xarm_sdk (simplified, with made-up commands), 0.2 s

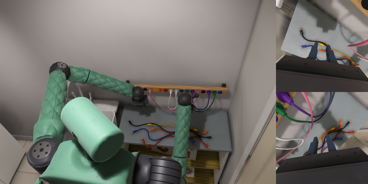R 742 -312 248, 36 -13 -92, -53 -84 -9, 28. L 765 23 204, 24 -1 -97, 34 -94 9, 28. Camera -262 -316 1534, 64 22 -73, 21 -97 -11
right.set_servo_cartesian([742.5, -311.8, 248.0, -174.6, -22.2, -34.0])
right.set_gripper_position(215)
left.set_servo_cartesian([764.6, 23.1, 204.5, 174.7, -13.0, 20.9])
left.set_gripper_position(215)

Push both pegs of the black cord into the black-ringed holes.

right.set_servo_cartesian([727.3, -352.8, 210.4, -175.8, -21.7, -43.2])
left.set_servo_cartesian([758.3, 48.0, 176.0, 175.6, -12.4, 24.8])
